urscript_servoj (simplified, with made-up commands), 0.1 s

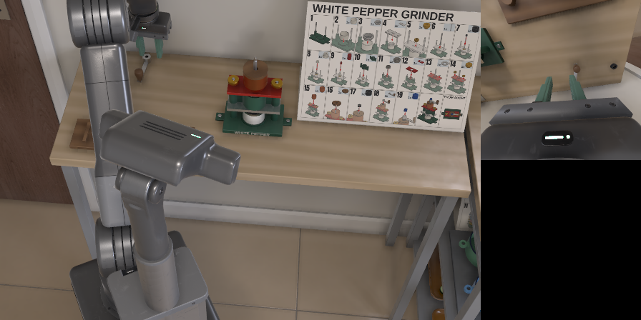R joints 16 42 71 -1 63 19, 593 -228 141, 5 -4 -100, 57 82 0, 33. Torso joints 467. Base. Camera -630 86 1372, 54 -25 -80, -41 -91 1
servoj([0.2833, 0.7293, 1.2459, -0.0242, 1.1080, 0.3276])
rq_move(177)
set_torso([0.467])
set_base([0.000, 0.000, 0.0000])

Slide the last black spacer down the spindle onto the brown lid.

servoj([0.2148, 0.8007, 1.1883, -0.0224, 1.1049, 0.3734])
